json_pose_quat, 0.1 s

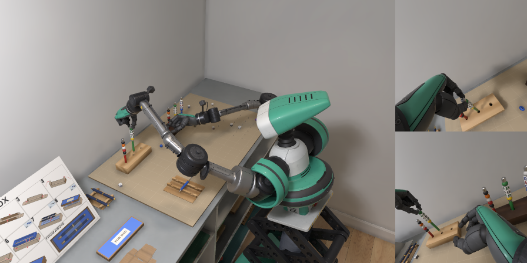R 632 147 130, 17 91 -37, 98 -18 1, 12, tips 16 28 124, 15 65 125, 7 44 74, -10 40 66, -21 39 60. L 711 323 213, 2 -14 -99, -99 -16 0, 1, tips 16 -35 124, 16 -57 126, 7 -45 63, -10 -43 56, -22 -42 51. Base. Camera -311 1120 1092, 51 -63 -58, -78 -63 1
{"right": {"position": [0.632, 0.147, 0.130], "rotation": [0.356, -0.635, -0.531, -0.434], "gripper": 0.012, "thumb": [0.016, 0.028, 0.124], "index": [0.015, 0.065, 0.125], "middle": [0.007, 0.044, 0.074], "ring": [-0.010, 0.040, 0.066], "little": [-0.021, 0.039, 0.060]}, "left": {"position": [0.711, 0.323, 0.213], "rotation": [0.048, 0.760, -0.646, 0.053], "gripper": 0.001, "thumb": [0.016, -0.035, 0.124], "index": [0.016, -0.057, 0.126], "middle": [0.007, -0.045, 0.063], "ring": [-0.010, -0.043, 0.056], "little": [-0.022, -0.042, 0.051]}, "base": [0.000, 0.000, 0.000]}

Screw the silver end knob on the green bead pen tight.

{"right": {"position": [0.633, 0.147, 0.131], "gripper": 0.011, "index": [0.016, 0.065, 0.125], "middle": [0.007, 0.043, 0.074]}, "left": {"position": [0.710, 0.326, 0.213], "rotation": [0.048, 0.761, -0.645, 0.053], "gripper": 0.000, "thumb": [0.017, -0.045, 0.121], "index": [0.018, -0.046, 0.122], "little": [-0.021, -0.042, 0.051]}}
